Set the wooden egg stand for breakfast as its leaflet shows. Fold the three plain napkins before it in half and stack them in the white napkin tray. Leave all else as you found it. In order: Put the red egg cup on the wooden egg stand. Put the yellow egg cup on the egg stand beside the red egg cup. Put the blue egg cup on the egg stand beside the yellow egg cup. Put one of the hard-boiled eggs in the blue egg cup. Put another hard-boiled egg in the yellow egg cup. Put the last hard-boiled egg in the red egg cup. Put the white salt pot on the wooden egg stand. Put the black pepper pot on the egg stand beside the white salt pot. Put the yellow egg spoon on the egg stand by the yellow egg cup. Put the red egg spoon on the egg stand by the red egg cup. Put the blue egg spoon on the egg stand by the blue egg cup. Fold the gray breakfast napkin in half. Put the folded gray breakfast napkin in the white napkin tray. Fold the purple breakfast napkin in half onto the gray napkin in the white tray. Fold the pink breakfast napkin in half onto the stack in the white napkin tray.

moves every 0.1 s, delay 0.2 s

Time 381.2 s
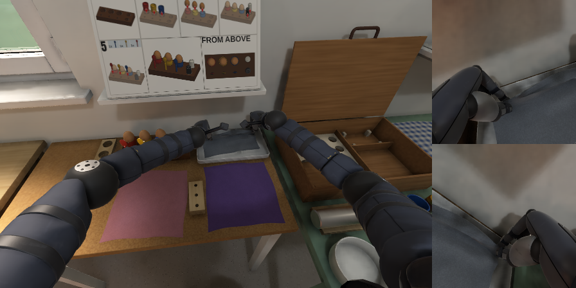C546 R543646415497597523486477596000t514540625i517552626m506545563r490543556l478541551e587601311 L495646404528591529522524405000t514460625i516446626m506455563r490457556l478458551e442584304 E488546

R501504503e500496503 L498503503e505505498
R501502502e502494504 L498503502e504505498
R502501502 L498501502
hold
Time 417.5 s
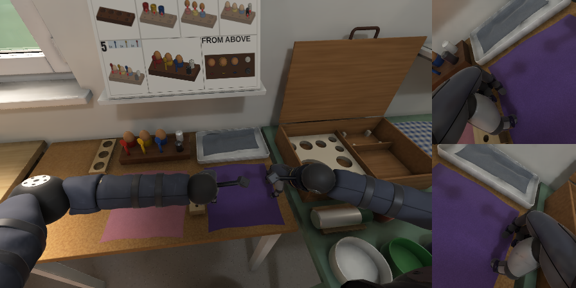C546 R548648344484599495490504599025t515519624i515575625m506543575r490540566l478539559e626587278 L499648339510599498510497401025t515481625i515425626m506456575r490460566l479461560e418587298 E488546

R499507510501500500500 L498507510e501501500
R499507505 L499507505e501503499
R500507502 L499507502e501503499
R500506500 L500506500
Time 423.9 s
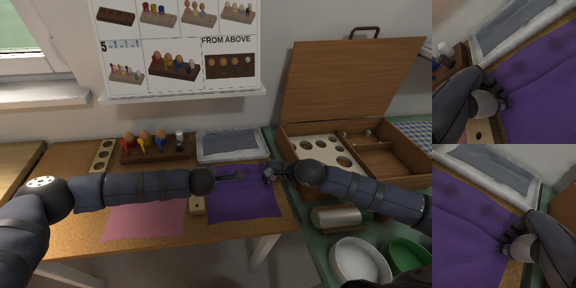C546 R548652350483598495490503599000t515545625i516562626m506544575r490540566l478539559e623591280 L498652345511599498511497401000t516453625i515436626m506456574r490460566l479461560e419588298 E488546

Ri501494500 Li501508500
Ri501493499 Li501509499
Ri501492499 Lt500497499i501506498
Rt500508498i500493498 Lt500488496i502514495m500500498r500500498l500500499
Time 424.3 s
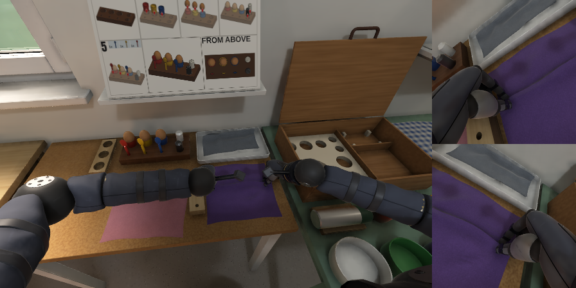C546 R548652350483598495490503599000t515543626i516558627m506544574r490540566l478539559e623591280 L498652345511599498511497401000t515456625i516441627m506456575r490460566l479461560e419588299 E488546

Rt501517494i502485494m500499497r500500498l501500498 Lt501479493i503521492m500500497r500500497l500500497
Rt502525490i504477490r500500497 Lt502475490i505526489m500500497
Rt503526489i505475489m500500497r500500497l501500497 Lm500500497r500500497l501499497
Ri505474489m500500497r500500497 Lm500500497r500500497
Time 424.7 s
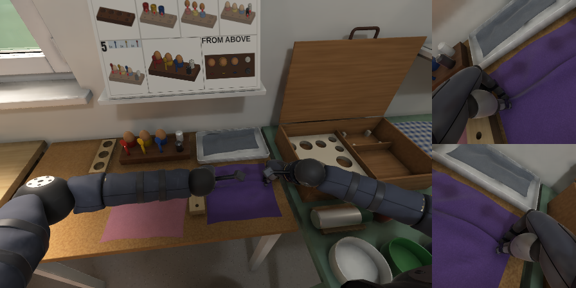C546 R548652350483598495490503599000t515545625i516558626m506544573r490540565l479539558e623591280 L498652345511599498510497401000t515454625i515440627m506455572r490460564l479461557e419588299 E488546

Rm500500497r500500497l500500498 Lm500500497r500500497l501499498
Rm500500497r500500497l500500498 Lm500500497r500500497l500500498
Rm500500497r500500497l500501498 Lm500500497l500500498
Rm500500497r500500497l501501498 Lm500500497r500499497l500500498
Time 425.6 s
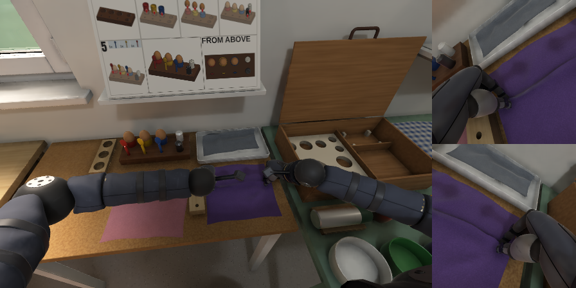C546 R548652350483598495490503599000t515545625i516558627m507544564r491541558l479541552e623591280 L498652345511599498511497401000t515454625i515440627m506454565r490458557l478458552e419588299 E488546

Lr500499499
Rr500501499 Lm500501498
Rr500502499
Lr500499500
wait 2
R500500500
R500499500 L500500500
R500498500 L500498500
R500496500 L500496500
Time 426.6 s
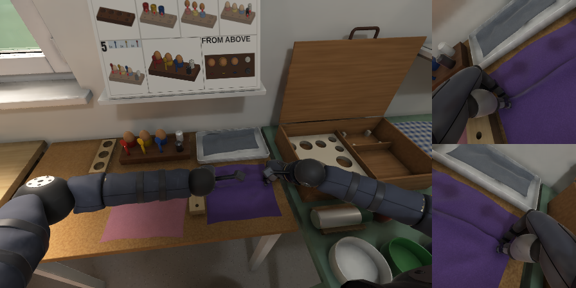C546 R548652350483598495490503599000t515545625i516558627m506545563r490543556l478542551e623591280 L498652345511599498511497401000t515454625i515440627m506455563r490457556l478458551e419588299 E488546

R499494500 L500494500
R499493500 L500493500
R499492500 L500493500
R500491500 L501492500501500499500
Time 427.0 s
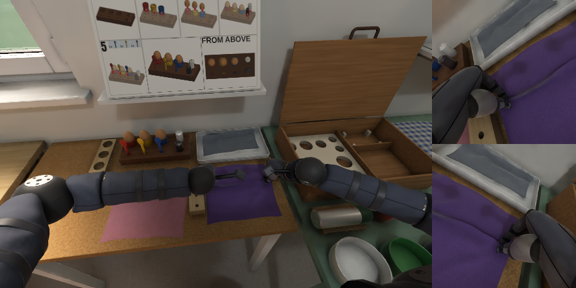C546 R548650350483598495490503599000t515545625i516558627m507545563r490543556l478542551e624590280 L498650345511599498511497401000t515454625i515440627m506455563r490457556l478458551e418587299 E488546

R500491500 L501491500
R499492500 L500492500
R499492500 L500493500e499494502
R500492500 L500493500e499494502
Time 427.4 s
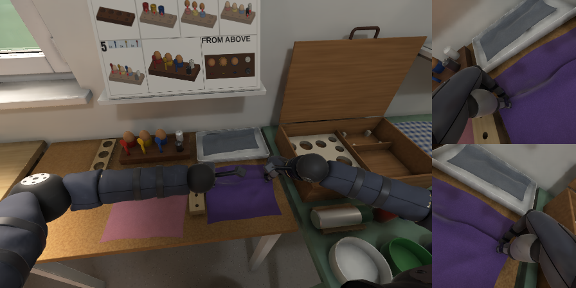C546 R547646350483598495490503599000t515546625i516558627m507545563r490543556l478542551e624588281 L498646345511599499511498401000t515454625i515441627m506455563r490457556l478458551e418586299 E488546

R500492500501500500500 L501492499e498496501
R499493500 L500492500500500499500e498496501
R499494500 L500494500
R499495500 L500496500
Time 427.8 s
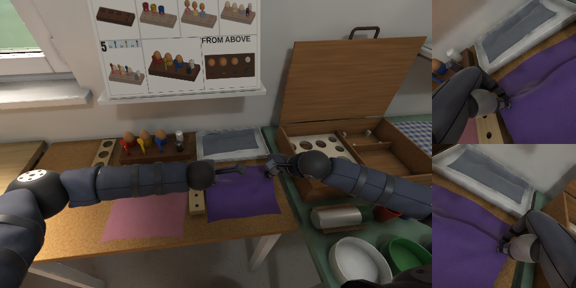C546 R547643350483598496490502599000t515546625i516558627m507545563r490543556l478542551e625587281 L498643345512599499510498401000t515454625i515441627m506455563r490457556l478458551e417583300 E488546

hold
R500499500 L500499500501500500500
hold
hold
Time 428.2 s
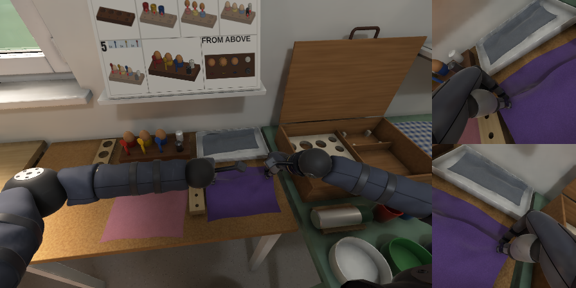C546 R547641350483598496490502599000t515546625i516558627m507545563r490543556l478542551e625587281 L499642345512599500511498401000t515454625i515441627m506455563r490457556l478458551e417583300 E488546

hold
R500499500
L500499500
R500497500 L500497500
R500495500 L500494500
R500492500501500499500 L500492500501500499500
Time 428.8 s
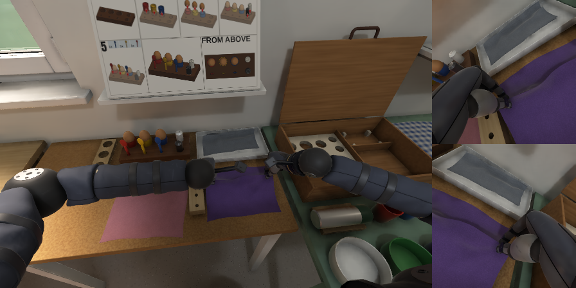C546 R547641350483598496490502599000t515546625i516558627m507545563r490543556l478542551e625586281 L498642345512599500511499401000t515454625i515441627m506455563r490457556l478458551e417583300 E488546

R501490501 L500490501
R501487501501500500500 L500488501501500499500
R500486501501500500500 L501486501502500499500
R500485501502500499500 L501485502502500499500
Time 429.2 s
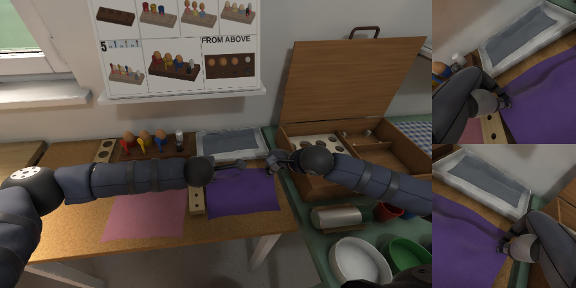C546 R547637350484599497490501600000t515546625i516558627m507545563r490543556l478542551e626584282 L499638345513599501511499401000t515454625i515441627m506455563r490457556l478458551e416581300 E488546

R500485502 L500484503502500499500
R500484503502500499500 L500484503502500499500e497490502
R500484504502500499500 L500485503502500498500
R500484504502500499500 L500485503502500498500
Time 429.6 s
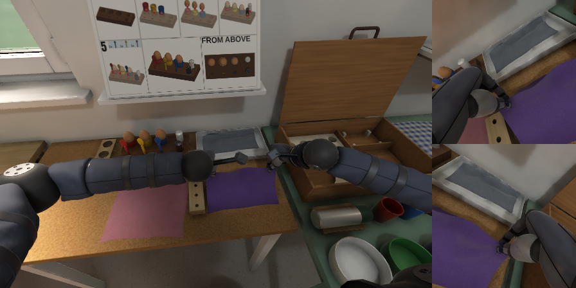C546 R548631351485599500490499600000t515546625i516558627m507545563r490543556l478542551e626583283 L499631346515599504511502401000t515454625i515441627m506455563r490457556l478458551e415578301 E488546

R500485504502500499500 L500485504502500499500
R500486504502500499500 L500485504502500499500
R501486504502500499500 L500487504502500498500
R500488504502500500500 L500488504502501498500
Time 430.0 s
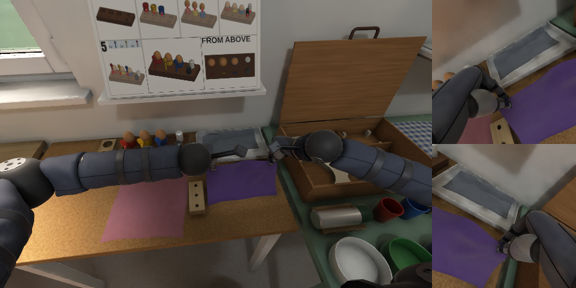C546 R548624353486599503490496599000t515546625i516558627m507545563r490543556l478542551e626581284 L499624348517598507511505401000t516454625i515441627m506455563r490457556l478458551e414576301 E488546

R500489503502500500500 L500489503502501499500
R500492502502500499500 L500492502
R500495502 L500495501501500500500
R499497501 L500497501
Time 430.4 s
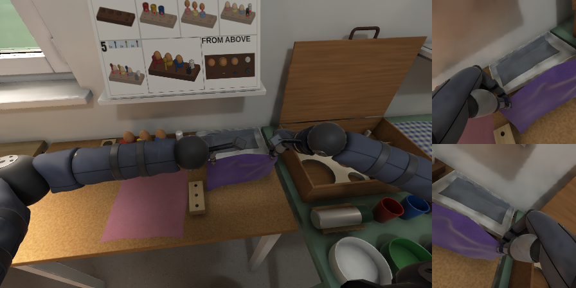C546 R548619355487599506490493599000t515546625i516558627m507545563r490543556l478542551e626580285 L499619349519598510510508401000t516454625i515441627m506455563r490457556l478458551e413574301 E488546

L500498501
R500499500
hold
hold
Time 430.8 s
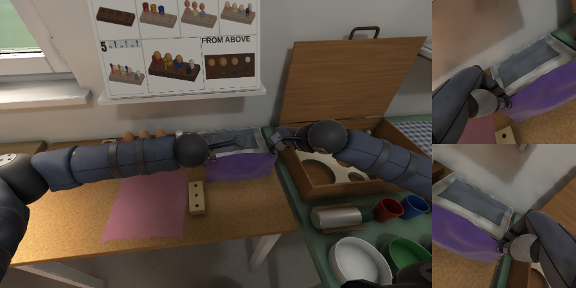C546 R548618355487599507490492599000t515546625i516558627m507545563r490543556l478542551e626580285 L499618350519598510510509401000t516454625i515441627m506455563r490457556l478458551e413574301 E488546

hold
hold
hold
hold
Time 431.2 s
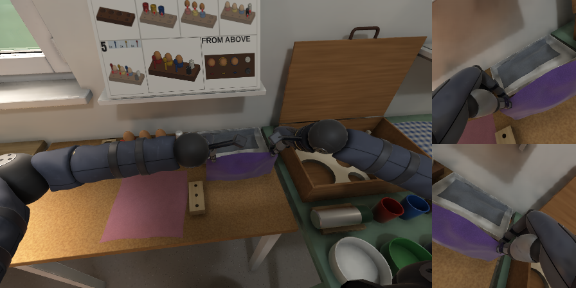C546 R548617355487599507490492599000t515546625i516558627m507545563r490543556l478542551e626580285 L499618350519598510510509401000t516454625i516441626m506455563r490457556l478458551e413574301 E488546

hold
hold
hold
hold
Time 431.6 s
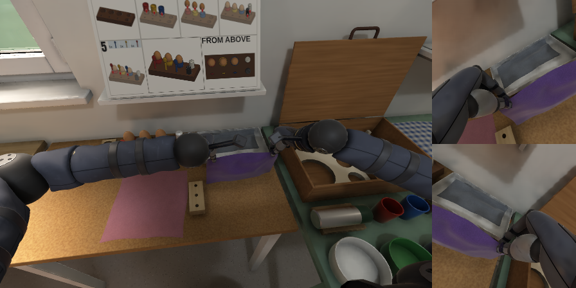C546 R548617355487599507490492599000t515546625i516558627m507545563r490543556l478542551e626580285 L499618350519598510510509401000t516454625i516441626m506455563r490457556l478458551e413574301 E488546

hold
hold
hold
hold
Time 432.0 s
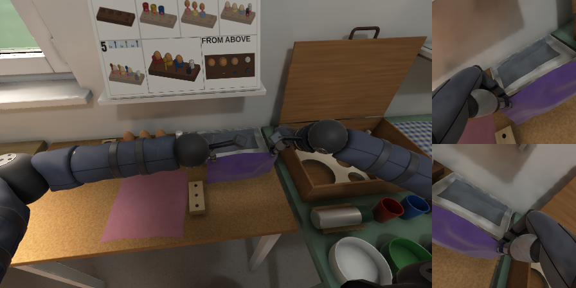C546 R548617355487599507490492599000t515546625i516558627m507545563r490543556l478542551e626580285 L499618350519598510510509401000t517454625i516442626m506455563r490457556l478458551e413574301 E488546

hold
hold
hold
hold
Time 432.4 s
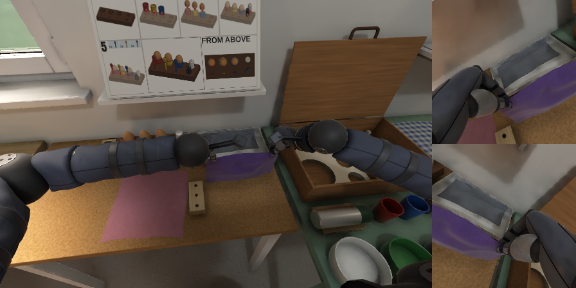C546 R548617355487599507490492599000t515546625i516558627m507545563r490543556l478542551e626580285 L499618350519598510510509401000t517454625i516442626m506455563r490457556l478458551e413574301 E488546

hold
hold
hold
hold
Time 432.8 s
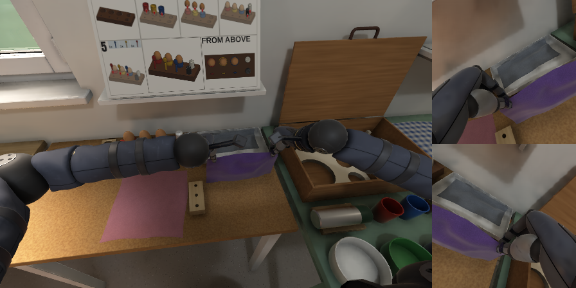C546 R548617355487599507490492599000t515546625i516558627m507545563r490543556l478542551e626580285 L499618350519598510510509401000t517454625i516442626m506455563r490457556l478458551e413574301 E488546

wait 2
L500500500501500499500
R500500501501500500500 L500500501
R499499503502499500500 L499500503502500500500
R499499505503499500500 L499499505503500500500e500496501
R499499508505499500500 L498499507504500500500
R499499510506499500500 L498498510506500500500
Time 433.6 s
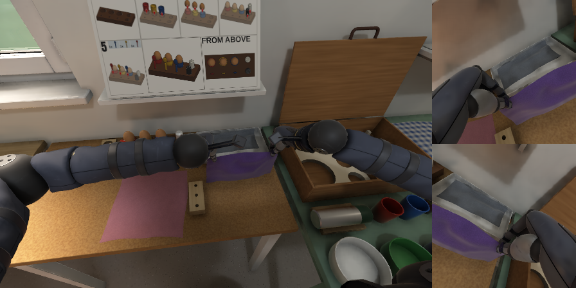C546 R548617356487599509489490599000t515546625i516558627m507545563r490543556l478542551e625581285 L499618351520597513510511401000t517454625i516442626m506455563r490457556l478458551e413573301 E488546

R498498512508498500500 L498498512508500499500
R497498514509498500500 L497499514509500499500
R497499515509498500500 L497499515509500499500
R498499516510498501500 L497499515509500499500
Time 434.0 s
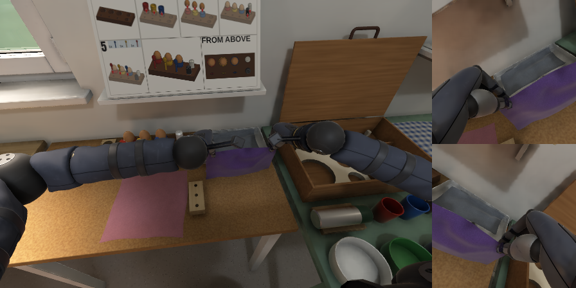C546 R547616361487597519487480597000t515546625i516558627m507545563r490543556l478542551e625582285 L498617356521595522510521403000t517454625i516442626m506455563r490457556l478458551e412574301 E488546

R498498516510498501500 L497499516510500499500
R498498516509498500500 L498498516510500499500
R498499517508498500500 L498498516508501499500e500502499
R497499518508498500500 L497499517507501499500e501501500
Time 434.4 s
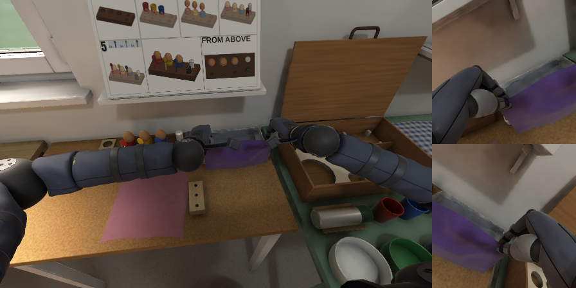C546 R546616369486594532484466593000t515546625i516558627m507545563r490543556l478542551e624585286 L497616364522591536510534407000t516454625i516442626m506455563r490457556l478458551e411577300 E488546

R497499518507498500500 L497500518507500499500e501502500
R497500518505498501500 L497501518506500499500
R498500519504499501500 L497500518505500500500
R498500519504499500500 L497500518504500500500
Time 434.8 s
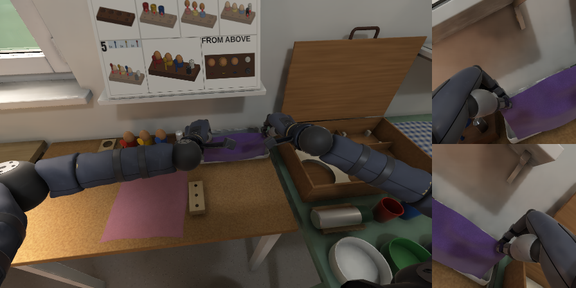C546 R545615377485590541481457588000t515546625i516558627m507545563r490543556l478542551e621588287 L496616372523586545510544411000t516454625i516442626m506455563r490457556l478458551e412578300 E488546

R498500519504499500500 L497501518504500499500
R497501518504499501500 L497501518504500499500
R497501518504499501500 L497500517503500499500
R498500517503499500500 L498500517503500500500e505497503
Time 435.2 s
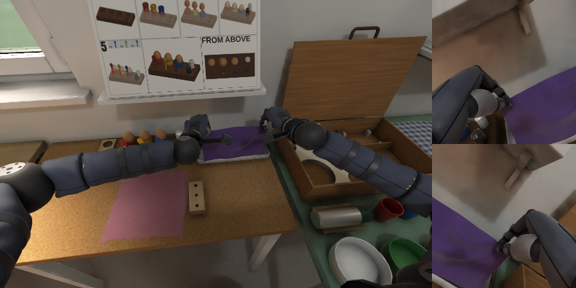C546 R544616386483587546480452585000t515546625i516558627m507545563r490543556l478542551e617592291 L495616380524583550510549414000t516454625i516442626m506455563r490457556l478458551e414579300 E488546

R498500516502499500500 L498500516503500500500
R498500516502499500500 L498500516
R498500515502500500500 L497500515501500500500
R497501514 L498500513501500500500
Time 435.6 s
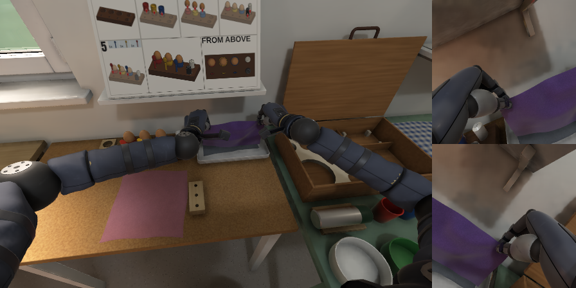C546 R543616394482586549479448583000t515546625i516558627m507545563r490543556l478542551e614593294 L494616388524581553510553416000t516454625i516442626m506455563r490457556l478458551e416579301 E488546

R498501513501500500500 L498500512
R499500513 L498500513
R498500513 L498500513501500500500
R498500513 L498500513
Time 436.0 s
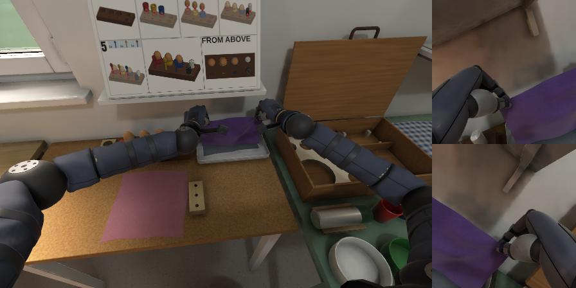C546 R542616400482585550479447582000t515546625i516558627m507545563r490543556l478542551e610594298 L493617394524581554510553416000t516454625i516442626m506455563r490457556l478458551e419579302 E488546

R498500512 L498501512
R499500512501500500500 L498500511e507496504
R499500511 L499500510501499500500
R499500509 L499500509
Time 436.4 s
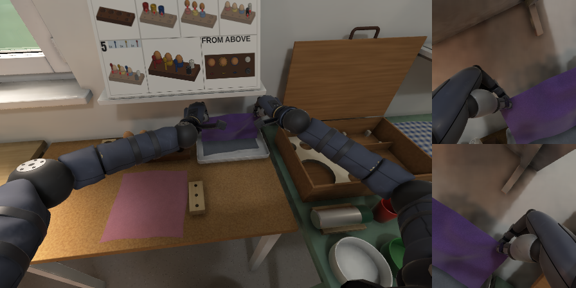C546 R541617406482585550479447582000t515546625i516558627m507545563r490543556l478542551e607594301 L492617400524580554510554416000t516454625i516442626m506455563r490457556l478458551e421578303 E488546

R499500506 L499501506
R499500504 L499500504
R499500502 L500499502
R499500501 L500499501
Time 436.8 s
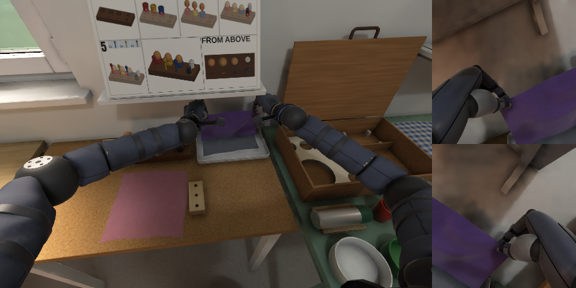C546 R541617410482584551479446582000t515546625i516558627m507545563r490543556l478542551e605594303 L492617403524580555511554417000t516454625i516442626m506455563r490457556l478458551e423578303 E488546

hold
R500500500
hold
hold
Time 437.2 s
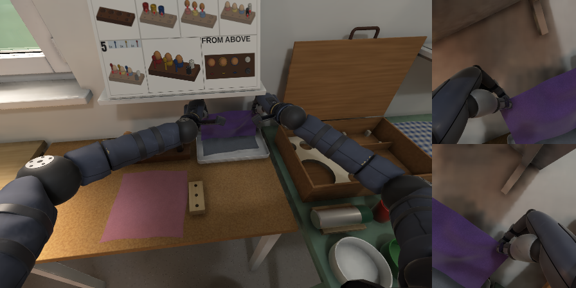C546 R541617410482584551479446582000t515546625i516558627m507545563r490543556l478542551e605595303 L492617404524580555511554417000t516454625i516442626m506455563r490457556l478458551e424578304 E488546

hold
hold
hold
hold
hold
hold
hold
hold
hold
hold
L500500500
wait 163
R500500500
R500500501 L499500501
R499500503 L499500504
R499500505 L499500505
R499501507 L499501506
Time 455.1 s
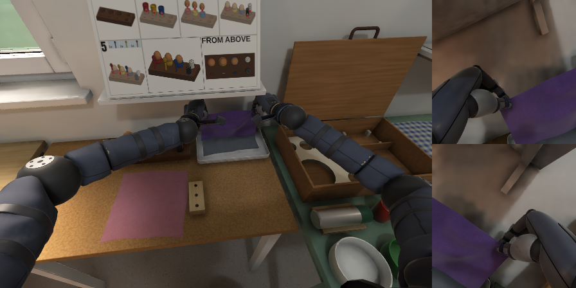C546 R541617411482584551479446582000t515546625i516558627m507545563r490543556l478542551e604595304 L492617405524580555511554417000t516454625i516442626m506455563r490457556l478458551e424578304 E488546

R499501507 L499502507
R499503506499500500500 L499503505499500499500
R499505503498500500500 L500504503498500499500
R500506501498500499500 L500506501498500500500
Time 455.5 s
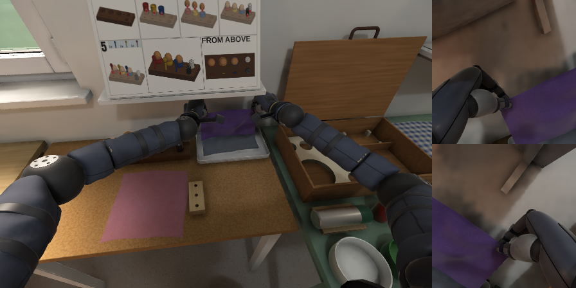C546 R540617414482584551479446582000t515546625i516558627m507545563r490543556l478542551e602594305 L491618407524580555511554417000t516454625i516442626m506455563r490457556l478458551e426578304 E488546

R500506499497500499500 L500507499497500500500
R500507497497500499500 L500507497496500500500
R501507495496500499500 L500506496496500499500
R501506494496500499500 L501506495496500499500
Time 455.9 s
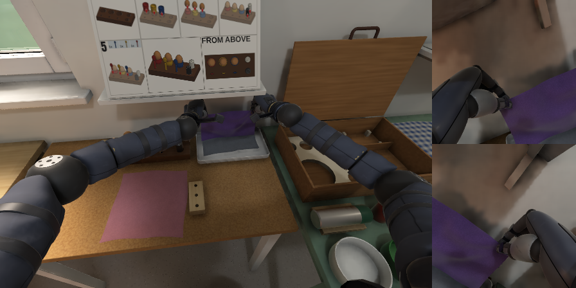C546 R540620414483587547479450584000t515546625i516558627m507545563r490543556l478542551e602594306 L491621407524582552511550414000t516454625i516442626m506455563r490457556l478458551e427579304 E488546

R501505494497500499500 L501506494497500500500
R500505495497500499500 L501505494497500500500
R500504496 L500504495e498496501
R500501497499500500500 L500502498499500500500e499495501
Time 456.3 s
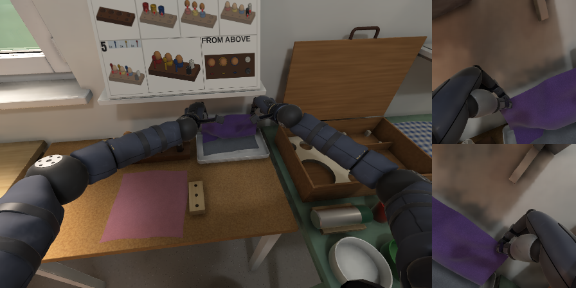C546 R541623411484589542478455586000t515546625i516558627m507545563r490543556l478542551e603593306 L492624405525585547511546412000t516454625i516442626m506455563r490457556l478458551e427579304 E488546

R501501498499500500500 L500501499499500500500e500499500
hold
hold
hold
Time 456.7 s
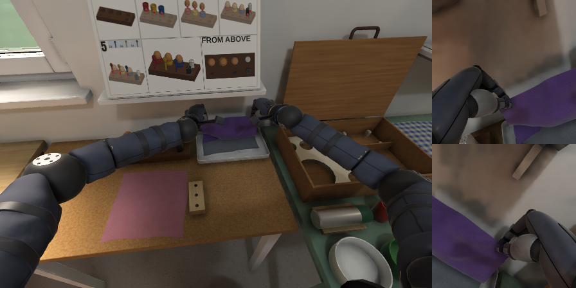C546 R541624410484590541478457587000t515546625i516558627m507545563r490543556l478542551e603593306 L492625404525585545512544411000t516454625i516442626m506455563r490457556l478458551e426578304 E488546

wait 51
L500499500
R500499500 L500498500501500500500
R500498501 L500495501503500500500
R500497501501500500500 L499493502504500500500
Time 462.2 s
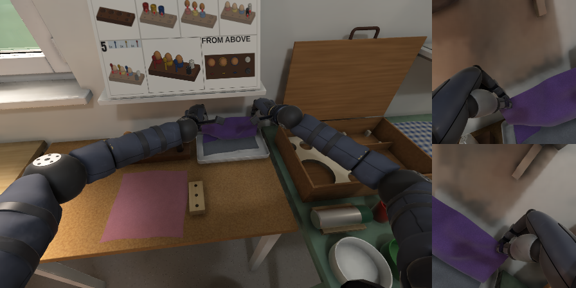C546 R541624410484590541478457587000t515546625i516558627m507545563r490543556l478542551e603593306 L492624404525585546512544411000t516454625i516442626m506455563r490457556l478458551e426578304 E488546

R499497501 L500492503505500501500
R499496501501500500500 L500491503505500501500
R500496501501500501500 L501490503505500501500
R500496501502500501500 L500490503506500501500
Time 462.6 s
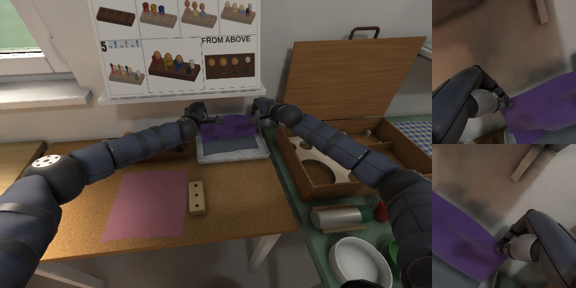C546 R541623411484589542478455587000t515546625i516558627m507545563r490543556l478542551e603593306 L492621405524582552511550414000t516454625i516442626m506455563r490457556l478458551e426579304 E488546

R500497501 L500491504506500500500
R499497501501500500500 L499492506505500500500
R499497502502500500500 L499494507504500501500
R500497502 L500496507504500501500
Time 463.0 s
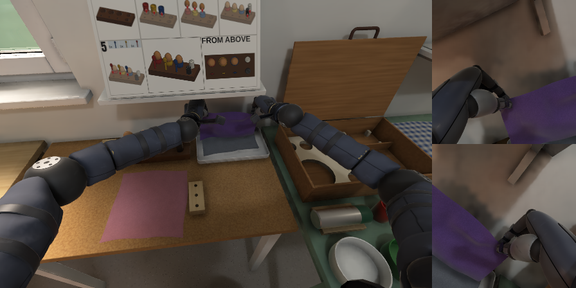C546 R540621412484588544478453586000t515546625i516558627m507545563r490543556l478542551e603593306 L492617408524578558511557419000t516454625i516442626m506455563r490457556l478458551e426579304 E488546

R500498502502500501500 L500497506503500500500
R500498502 L499498505502500500500
L499498504502500500500
hold
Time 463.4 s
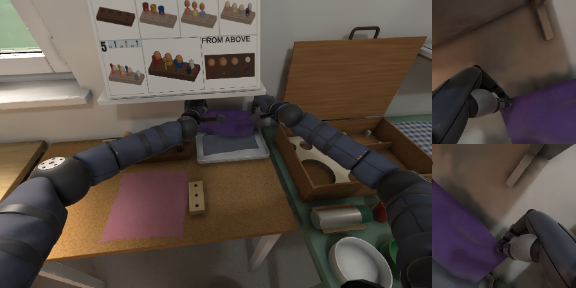C546 R540620413483587546479451585000t515546625i516558627m507545563r490543556l478542551e603593306 L491615411523575562510561421000t516454625i516442626m506455563r490457556l478458551e428580304 E488546

R499499500
hold
hold
R500500500
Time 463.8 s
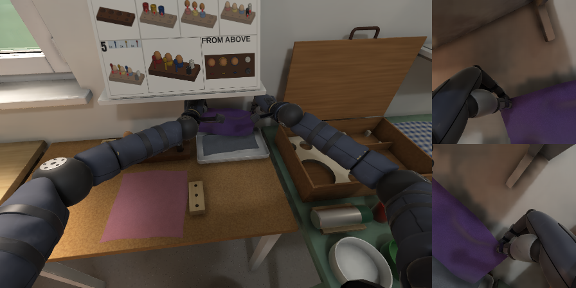C546 R540620413483587546479451584000t515546625i516558627m507545563r490543556l478542551e603593306 L491615411523575562510562422000t516454625i516442626m506455563r490457556l478458551e428580304 E488546

hold
hold
hold
hold
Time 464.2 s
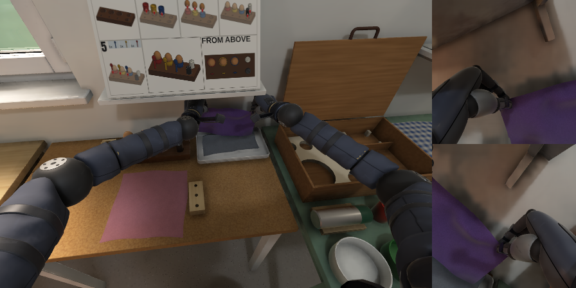C546 R540620413483587546479451584000t515546625i516558627m507545563r490543556l478542551e603593306 L491615411523575562510562422000t516454625i516442626m506455563r490457556l478458551e428580304 E488546

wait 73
R500499500501500500500
L500500499499500500500
R500497500502500500500 L500501498498500500500
R501495500 L500501497498500500500
R501494500502500501500 L500502496497500499500e497495501
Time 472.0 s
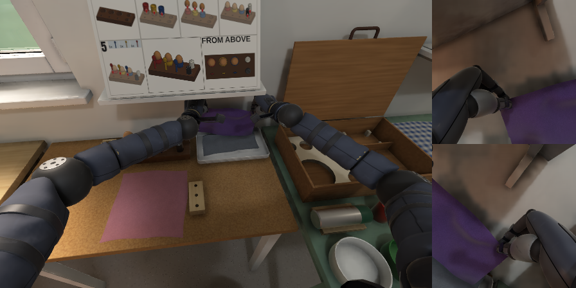C546 R540620413483586548479449584000t515546625i516558627m507545563r490543556l478542551e603594306 L492615411523576561510561421000t516454625i516442626m506455563r490457556l478458551e428580304 E488546

R501494501503500501500 L500502495497500499500
R501496501 L500503495497500500500
R500497501501500500500 L500504496497500500500
R500498500 L500503497498500500500
